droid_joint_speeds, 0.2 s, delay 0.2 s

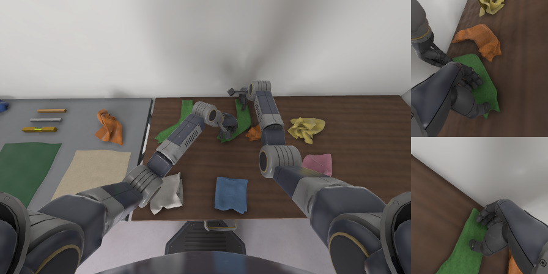R joints -1 50 1 35 -1 -48 -1, 714 -191 821, 0 0 -100, 100 1 0, 40, tips 15 19 124, 21 74 126, 4 74 125, -12 75 121, -27 77 109. L joints -13 37 -26 60 29 -59 -23, 535 -100 821, 0 0 -100, -57 82 0, 40, tips 15 -19 124, 21 -75 125, 4 -75 125, -13 -75 122, -28 -77 109. Torso joints 623. Base. Head 0 57. Camera 104 -1 1470, 54 0 -84, 0 -100 0

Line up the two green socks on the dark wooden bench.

[0.00, 0.01, 0.00, -0.02, 0.00, 0.02, -0.01, 0.58, 0.000, 0.000, 0.000, 0.000, 0.000, 0.000, 0.000, 0.000, 0.000, 0.000, 0.000, 0.000, 0.000, 0.000, 0.000, -0.01, 0.00, 0.00, -0.02, 0.00, 0.01, 0.00, 0.58, 0.000, 0.000, 0.000, 0.000, 0.000, 0.000, 0.000, 0.000, 0.000, 0.000, 0.000, 0.000, 0.000, 0.000, 0.000, 0.000, 0.000, 0.000, 0.00, 0.00, 0.00]
